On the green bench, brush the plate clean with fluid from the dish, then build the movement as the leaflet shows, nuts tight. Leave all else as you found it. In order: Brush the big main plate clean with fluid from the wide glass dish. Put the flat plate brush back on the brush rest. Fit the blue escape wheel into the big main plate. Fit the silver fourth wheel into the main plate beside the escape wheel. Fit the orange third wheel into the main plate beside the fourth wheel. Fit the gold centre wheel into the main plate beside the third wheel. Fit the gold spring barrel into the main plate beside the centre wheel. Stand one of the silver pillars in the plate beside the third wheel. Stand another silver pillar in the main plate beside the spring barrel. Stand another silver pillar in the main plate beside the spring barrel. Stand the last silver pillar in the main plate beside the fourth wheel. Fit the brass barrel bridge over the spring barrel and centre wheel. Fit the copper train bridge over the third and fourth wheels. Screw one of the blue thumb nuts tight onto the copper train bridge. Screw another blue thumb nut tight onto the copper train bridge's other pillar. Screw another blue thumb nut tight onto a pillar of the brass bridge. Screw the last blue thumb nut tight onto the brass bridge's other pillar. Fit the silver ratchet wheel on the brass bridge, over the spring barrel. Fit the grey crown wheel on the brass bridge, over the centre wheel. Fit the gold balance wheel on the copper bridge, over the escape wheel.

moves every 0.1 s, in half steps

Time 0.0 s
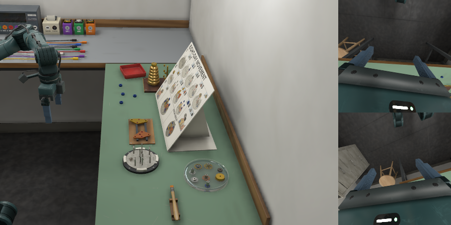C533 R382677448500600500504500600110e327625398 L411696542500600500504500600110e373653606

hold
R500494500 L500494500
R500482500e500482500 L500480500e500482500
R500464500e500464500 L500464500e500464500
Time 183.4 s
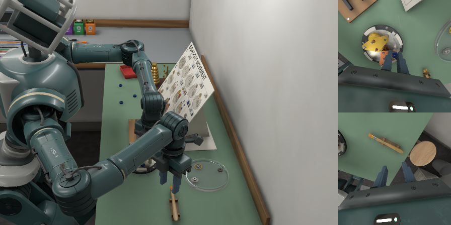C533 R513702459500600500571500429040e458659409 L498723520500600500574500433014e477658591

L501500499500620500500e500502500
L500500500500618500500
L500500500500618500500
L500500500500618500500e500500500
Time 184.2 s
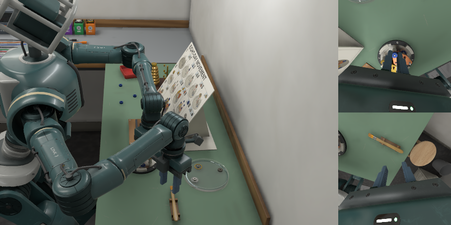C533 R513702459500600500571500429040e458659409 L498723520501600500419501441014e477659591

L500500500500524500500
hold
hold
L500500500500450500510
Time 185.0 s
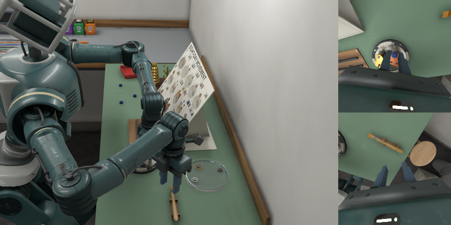C533 R513702459500600500571500429040e458659409 L498723520501600501477501403021e477659591

L500500500500382500500e500496497
L500500500500382500500
L500500500500382500500
L500500500500382500500e500492497
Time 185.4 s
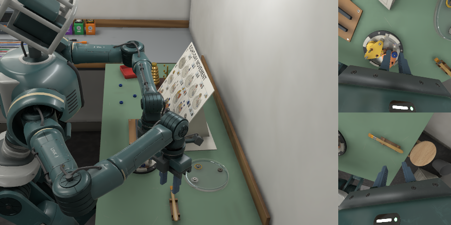C533 R513702459500600500571500429040e458659409 L498723520500600500562500422021e477658591

L500500500500382500500
L499500501500382500500
L499500501500382500500e500496500
L500500500500384500500
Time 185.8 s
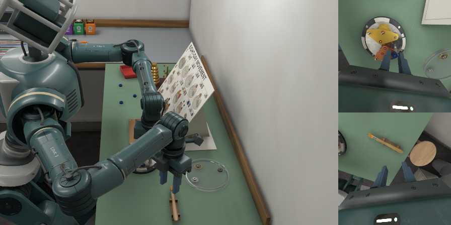C533 R513702459500600500571500429040e458659409 L498723520500600501600500500021e477657591

L500500500500382500500e499490501
L500500500500380500500
L499500499500382500500
L500500500500384500500e499492501
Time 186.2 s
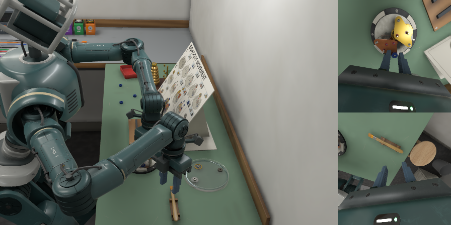C533 R513702459500600500571500429040e458659409 L498723520501600501562499578021e477656591

L500500500500382500500
L500498500500382500500
L499500499500380500500e499488499
L500500500500382500500
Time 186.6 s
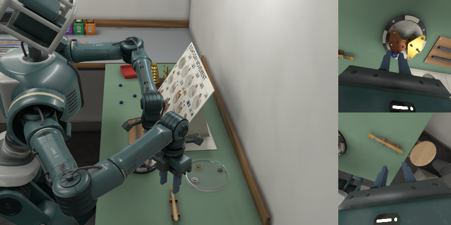C533 R513702459500600500571500429040e458659409 L498723520500600501477499597021e477654590

L500500500499390499500
L500500500499432499500
L500500500500476500479
hold
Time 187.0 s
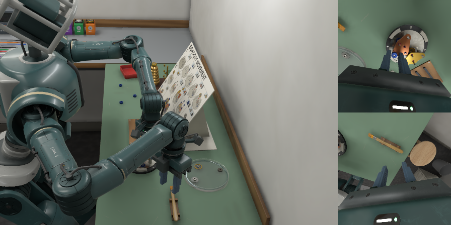C533 R513702459500600500571500429040e458659409 L498723520501600500431500572017e477653590

hold
hold
L500500500500508500500
L500500500500550500500e500500500
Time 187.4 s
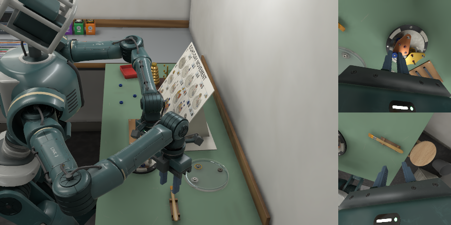C533 R513702459500600500571500429040e458659409 L498723520501600501433500574014e477653590

L500500500500594500500
L500500500500614500500e500504503
L500500500500618500500
L500500500500618500500
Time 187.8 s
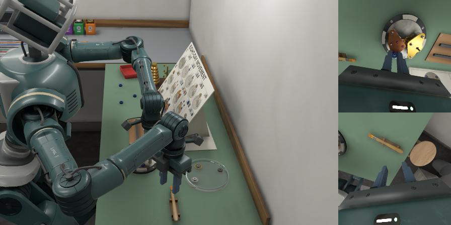C533 R513702459500600500571500429040e458659409 L498723520501600500506500600014e477654590

L500500500500618500500e501510501
L500500500500618500500
L500502500500618500500e500504503
L500502500500618500500
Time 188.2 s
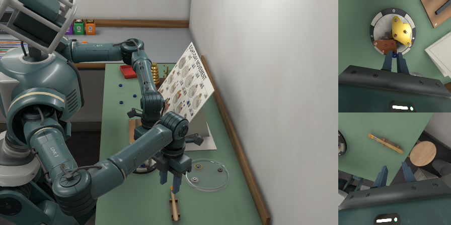C533 R513702459500600500571500429040e458659409 L498723520501600500582499557014e477656591

L500502500501616499500
L500502500501618499500e500502500
L500502500500620500500
L500502500501618501500
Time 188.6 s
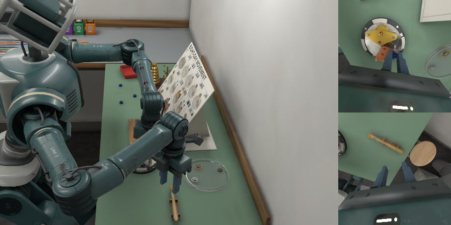C533 R513702459500600500571500429040e458659409 L498723520501600500596499472014e477657591

L500502500500618500500e502506496
L500502500500618500500
L500502500500618500500
L500502500500618500500e500500497
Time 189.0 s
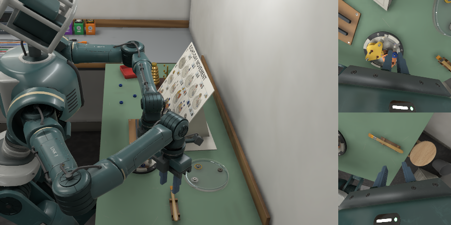C533 R513702459500600500571500429040e458659409 L498723520500600500537500407014e477659591

L500502500500618500500
L500502500500618500500
L500502500500616500500e500500500
L500502500500616500500
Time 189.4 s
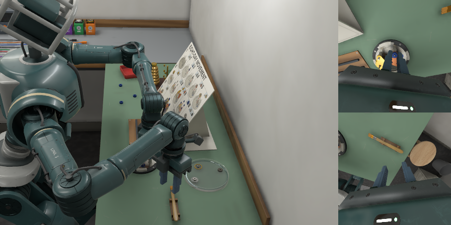C533 R513701459500600500571500429040e459660409 L498723520500600500451500413014e477659591

L500502500500610500500
L500502500500570500500
hold
L500502500500504500500
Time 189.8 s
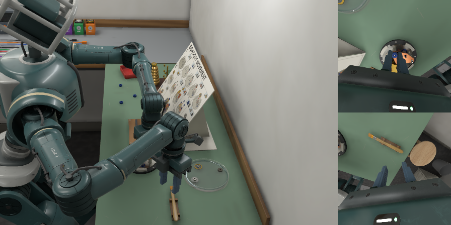C533 R513702459500600500571500429040e459659409 L498723520500600500414500450014e477660591

hold
hold
L500500500500448500510
L500500500500398500507e500494500
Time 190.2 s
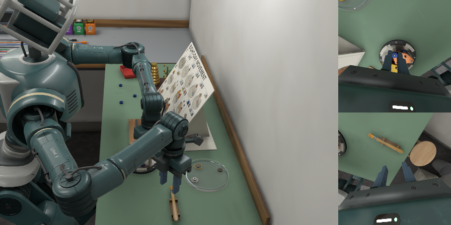C533 R513702459500600500571500429040e459659409 L498723520500600500416501446015e477660591

L500500500500384500500
L500500500500382500500e500492497
L500500500500382500500
L503498500500382500500
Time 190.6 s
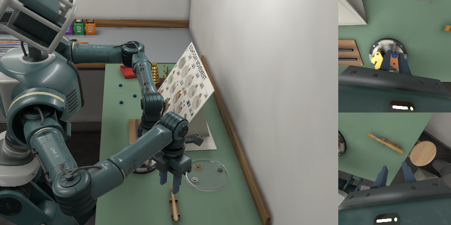C533 R513702459500600500571500429040e458659409 L498723520500600500500500400021e477659591

L501500501500382500500e500496500
L499500501500384500500
L499500501500382500500
L500500500500382500500e500494497
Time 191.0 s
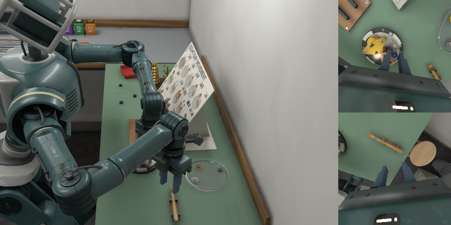C533 R513702459500600500571500429040e458659409 L498723520501600500578500437021e477658591

L500500500500380500500
L500500500500380500500e500490494
L500500500500382500500
L500500500500382500500
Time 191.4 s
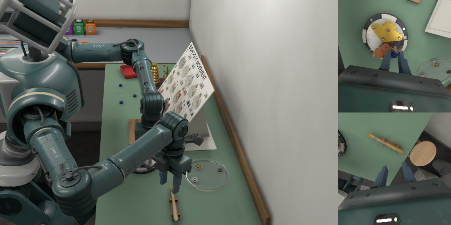C533 R513702459500600500571500429040e458659409 L498723520501600501599499512021e477656591

L497500500500382500500e500494497
L499500499500380500500
L500500500500382500500e499488499
L500500500500382500500
